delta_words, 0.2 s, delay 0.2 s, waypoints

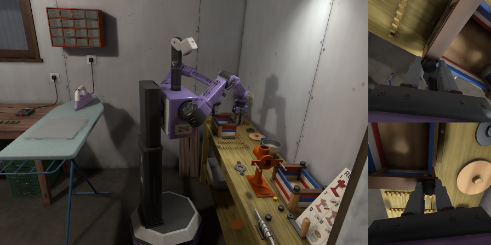R 412 639 1621, 0 100 0, 95 0 32, 24. L 263 639 1814, 0 100 -1, 43 -1 -90, 33. Base. Camera 760, 1 38 93, 100 -4 0

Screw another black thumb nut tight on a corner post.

R right 0 tipaway 0 close 10 L up 1 ccw 36 B500500500
